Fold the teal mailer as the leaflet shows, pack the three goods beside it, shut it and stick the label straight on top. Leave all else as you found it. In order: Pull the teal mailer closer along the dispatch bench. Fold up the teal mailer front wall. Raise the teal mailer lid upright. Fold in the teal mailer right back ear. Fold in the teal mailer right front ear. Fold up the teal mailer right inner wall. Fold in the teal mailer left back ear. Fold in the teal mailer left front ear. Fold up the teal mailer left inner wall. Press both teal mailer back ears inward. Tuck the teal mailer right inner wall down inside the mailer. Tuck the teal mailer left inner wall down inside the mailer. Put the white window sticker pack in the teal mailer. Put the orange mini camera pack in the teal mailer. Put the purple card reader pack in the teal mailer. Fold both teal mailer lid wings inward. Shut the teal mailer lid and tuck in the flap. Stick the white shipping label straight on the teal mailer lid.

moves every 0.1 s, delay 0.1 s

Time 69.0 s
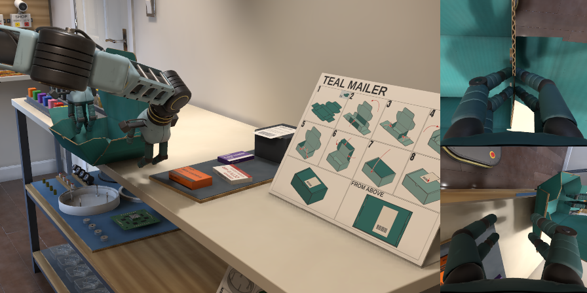C516 R452596570462575554456434561052t518466631i519534632m481534631r481466631e434530479 L394603654500600501441500581000t518506630i519493630m481494630r481507630e322542680

hold
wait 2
R499500502
R499500503
hold
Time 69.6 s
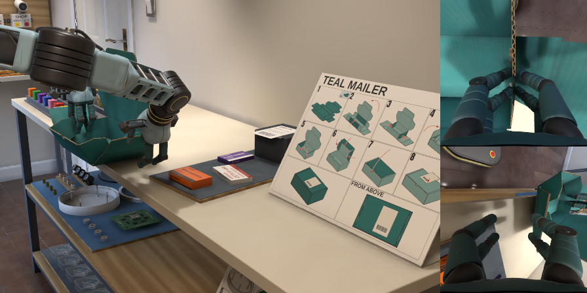C516 R451596570462575554456434561052t518466631i519534632m481534631r481466631e434530480 L394603654500600501441500581000t518506630i519493630m481494630r481507630e322542680

R499500502
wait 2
R500500501
R498502504
R493507510501499501500
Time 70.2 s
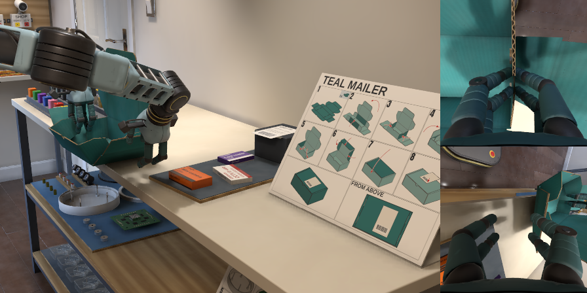C516 R451596571462575554456434561052t518466631i519534632m481534631r481466631e434530480 L394603654500600501441500581000t518506630i519493630m481494630r481507630e322542680

R488511517
R485514521502500502500
R484509522500500500500
R484494521497501498500
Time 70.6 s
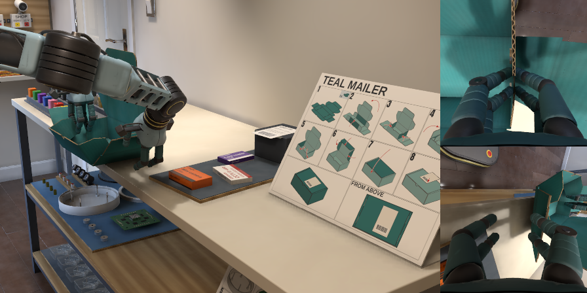C516 R447600577461574555457433560052t518466631i519534632m481534631r481466631e436532484 L394603654500600501441500581000t518506630i519493630m481494630r481507630e322542680

R483478521492500494500e507481512
R482470522490500492500e508472514
R479470523489500492500e509472520
R477474524489500492500
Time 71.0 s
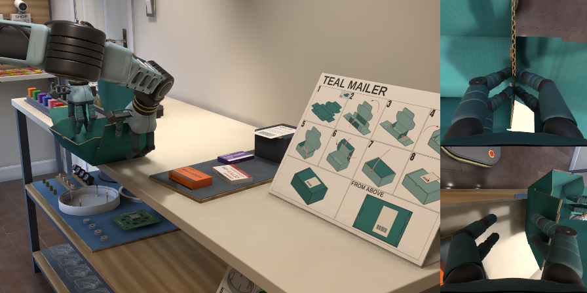C516 R441592584467582547452442566052t518466631i519534632m481534631r481466631e438525488 L394603654500600501441500581000t518506630i519493630m481494630r481507630e323542680

R475478524488500492500 L500508501
R473482525488500492500i500500499 L502510502
R475486522490500493500 L503513502
R483492515 L504515503
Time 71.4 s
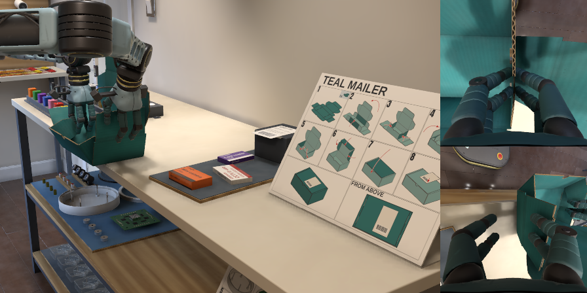C516 R432585592475590535448457573052t518466631i519534631m481534631r481466631e441517499 L395603654501600501441500581000t518506630i519493630m481494630r481507630e323542679

R492497507497500498500 L504515502
L504515501
R499500500m500501500 L504515501
L503516502
